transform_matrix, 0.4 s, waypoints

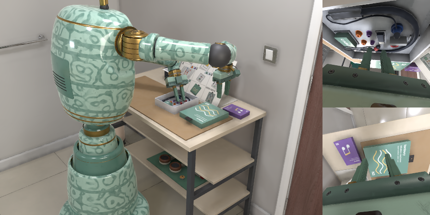R 509 -322 151, 0 -1 -100, -100 -6 0, 43. L 458 -80 49, -18 -56 -81, 95 -31 0, 22. Base. Camera -641 -1323 844, 55 70 -45, 79 -62 -1
right matrix: 0.060 -0.998 -0.002 0.509 -0.998 -0.060 -0.007 -0.322 0.007 0.002 -1.000 0.151; gripper: 0.043
left matrix: 0.249 0.951 -0.181 0.458 0.766 -0.308 -0.564 -0.080 -0.593 0.001 -0.805 0.049; gripper: 0.022
base: 0.000 0.000 0.000

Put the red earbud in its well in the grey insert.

left matrix: 0.239 0.954 -0.181 0.459 0.752 -0.300 -0.587 -0.080 -0.615 0.004 -0.789 0.039; gripper: 0.019
